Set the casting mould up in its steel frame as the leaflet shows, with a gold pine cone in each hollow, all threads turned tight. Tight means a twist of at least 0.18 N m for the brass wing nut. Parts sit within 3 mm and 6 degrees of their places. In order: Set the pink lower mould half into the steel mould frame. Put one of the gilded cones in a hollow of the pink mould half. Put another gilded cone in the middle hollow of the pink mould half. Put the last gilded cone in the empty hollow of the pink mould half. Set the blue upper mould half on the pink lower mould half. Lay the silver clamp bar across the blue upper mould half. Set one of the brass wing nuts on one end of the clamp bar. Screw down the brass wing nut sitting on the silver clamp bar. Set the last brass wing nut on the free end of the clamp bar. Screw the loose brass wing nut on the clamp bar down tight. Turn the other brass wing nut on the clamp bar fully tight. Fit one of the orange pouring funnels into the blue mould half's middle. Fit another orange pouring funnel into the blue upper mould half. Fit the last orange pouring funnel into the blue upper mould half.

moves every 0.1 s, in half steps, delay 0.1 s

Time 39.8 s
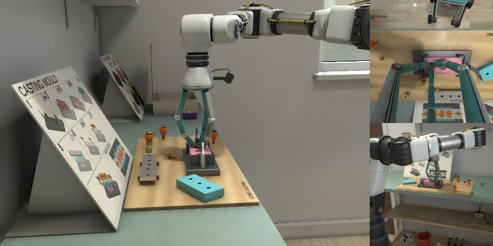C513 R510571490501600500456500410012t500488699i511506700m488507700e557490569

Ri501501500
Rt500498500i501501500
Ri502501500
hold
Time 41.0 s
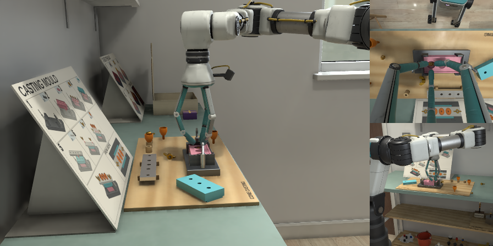C513 R510566490500600500456500410018t500484699i513507699m487508699e557488569

R502424543i501501500
R501450573t500496500i504502500m497502500
R499486606m497502500
R497514627
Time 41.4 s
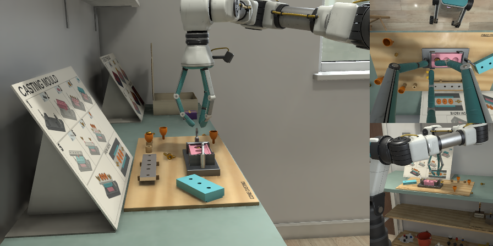C513 R510557500500600500456500410024t500481699i516509699m484509699e564484574

R499532639502500501500
R499538639e585530563
R499540628e577528552
R500540604e560520537
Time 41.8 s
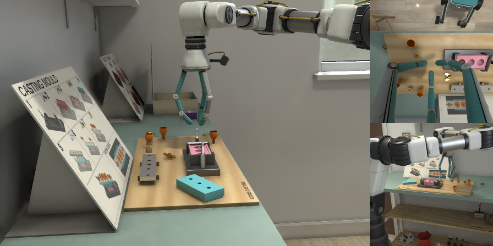C513 R509562519500600500456500410026t500480699i517509699m484509699e573488582

R500540566e538518522
R501532536e521514512
R501520512e512510508
Re506510505
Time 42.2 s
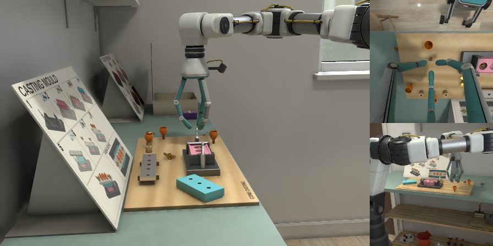C513 R509568530500600500456500410026t500480699i517509699m484509699e581491586

hold
hold
hold
hold
R503510499
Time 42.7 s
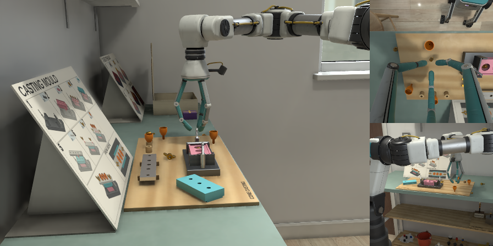C513 R509569530500600500456500410026t500480699i517509699m484509699e581492587

R505524498
R509544500
R510556498
R507554499
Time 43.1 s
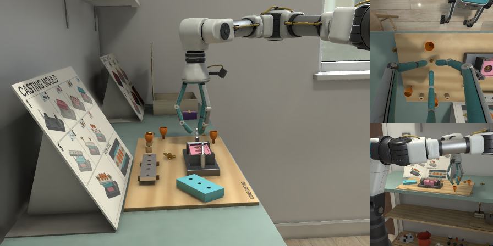C513 R509572530500600500456500410026t500480699i517509699m484509699e581493587

R505544498
hold
R504512497
hold
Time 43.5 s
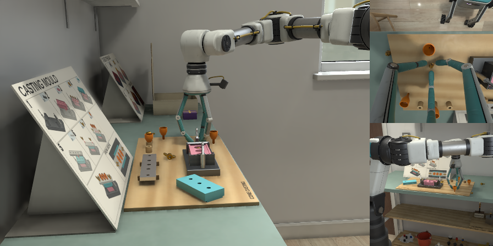C513 R510580530500600500456500410026t500480699i517509699m484509699e581496587

Rt500502500i498499500m502499500
Rt500504500i496498500m504498500
hold
Rt500504500i496498500m504498500
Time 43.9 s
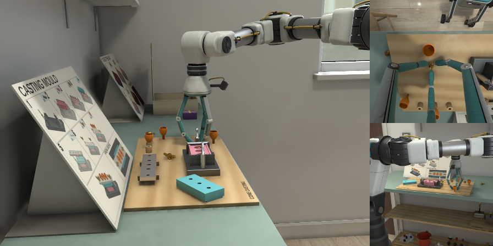C513 R510580530500600500456500410020t500483699i514508699m486508699e581496587

Rt500504500i496498500m504498500
Ri496498500m504498500
Rt500504500i496498500m504498500
Rt500500501i496498500m504497500
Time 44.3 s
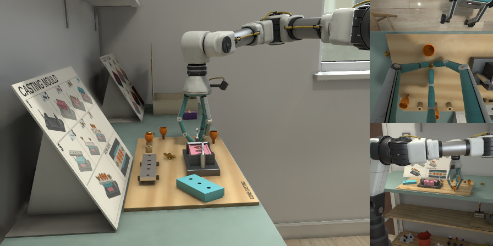C513 R510580530500600500456500410013t500487699i511506699m489506699e581496587

Rt500502499i497498498m504498498
Rt500506497i492495496m509495496
Rt500510496i489494495m512493495
Ri489494496m511493496
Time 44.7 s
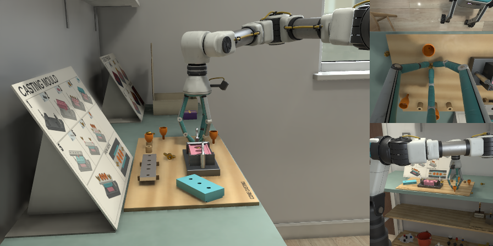C513 R510581530500600500456500410009t500488699i510505699m491506699e581496587

hold
Rm510493496
Ri490493496
hold
hold
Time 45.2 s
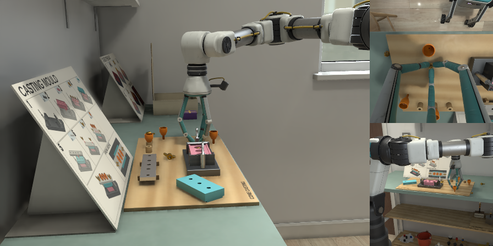C513 R510581530500600500456500410009t500489699i509505699m491506699e581496587

R501486498
R502472496
R501446489e504480502
R501424478500504500500e495468496
R502412454500524500500
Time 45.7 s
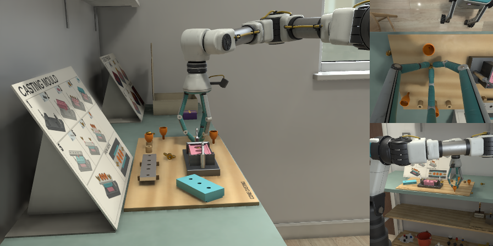C513 R510576530500600500456500410009t500489699i509505699m491506699e581494587

R502414430500546500500
R502426402500566500500
R501438381500576500500
R502446368500582500500e425464444
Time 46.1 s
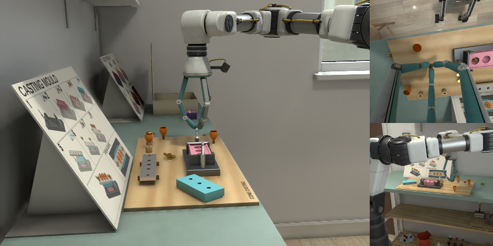C513 R510565522499600500440500420009t500489699i509505699m491506699e577490584

R502450364500584500500e422460436
R502452364498586499500e424458431
R503458367498584499500e428462428
R503478382498576499500e438474435
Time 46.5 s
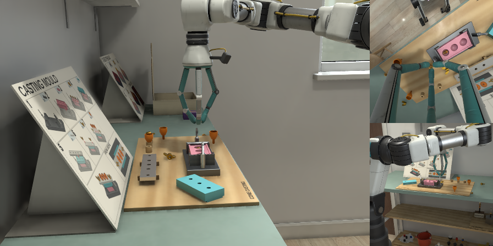C513 R510556499500600501409500458009t500489699i509505699m491506699e561482571

R504506402500566500500
R504540431500544500500
R503566457i491492496m509492496
R501566478497510501500
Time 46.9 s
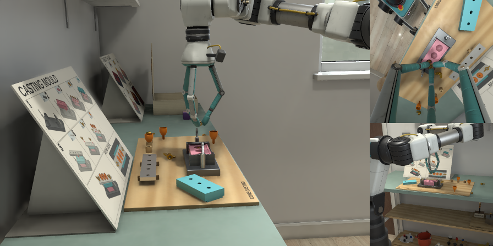C513 R510557485500600501401500489009t500489699i509505699m491506699e554480564

R502554490
R503532495
R504516497
hold
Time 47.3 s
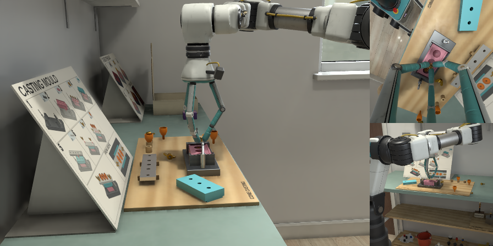C513 R510566482500600500400500493009t500488699i509505699m491505699e552486563

hold
hold
R501506498
R501514498
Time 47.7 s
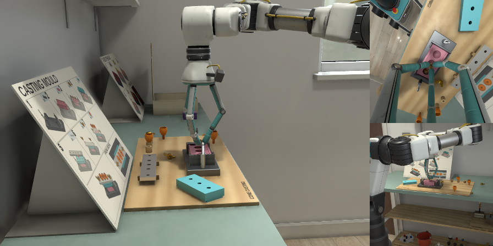C513 R510567482500600500400500493009t500488699i509505699m491505699e553486563

R501522498
R501522498502500501500
R501516498
hold
